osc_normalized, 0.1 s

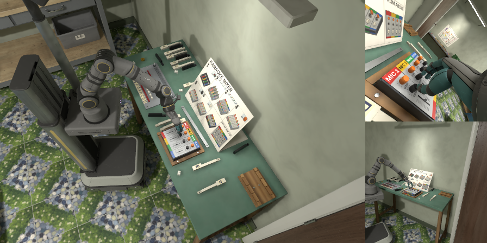R 515 -140 77, 9 -21 -97, 37 -90 22, 24, tips 13 23 103, 20 59 105, 5 59 105. Base. Camera 497 -791 1247, 3 51 -86, 100 -5 1

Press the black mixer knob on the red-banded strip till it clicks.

[0.000, 0.002, 0.001, 0.000, 0.000, 0.000, 0.30, -0.003, -0.008, -0.001, 0.000, 0.000, 0.000, 0.000, 0.000, 0.000, 0.000, 0.000, 0.000]
